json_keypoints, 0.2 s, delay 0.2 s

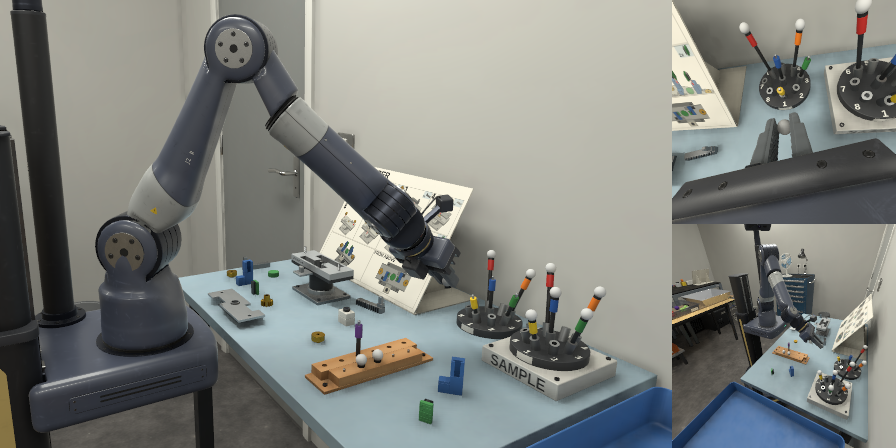R 554 -232 135, 73 11 -67, 19 -98 5, 17. Base. Camera -155 -959 480, 52 82 -24, 85 -53 2
{"arm": {"points": [466.1, -245.2, 215.7, 550.1, -213.6, 133.9, 557.2, -249.5, 135.5]}, "base": [0.0, 0.0, 0.000]}

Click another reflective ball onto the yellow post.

{"arm": {"points": [530.1, -244.2, 178.7, 619.0, -215.8, 102.7, 624.1, -235.1, 104.0]}, "base": [0.1, 0.1, 0.000]}
